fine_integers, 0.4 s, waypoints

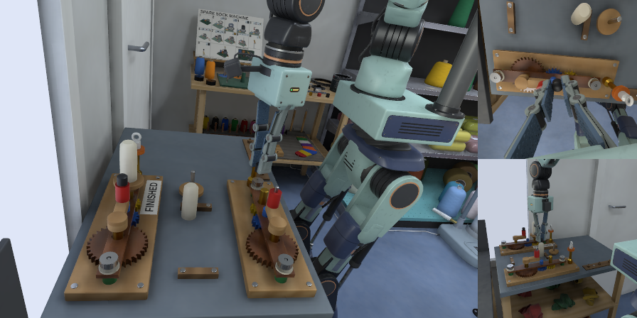R 413 298 172, 0 0 -100, 34 -94 1, 17. Base. Camera 572 824 447, -19 -87 -46, -98 14 15
41292,29769,17173,30895,5410,45,1667,0,0,0

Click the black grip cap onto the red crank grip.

38103,32612,16416,30924,5418,3,792,4,1,0
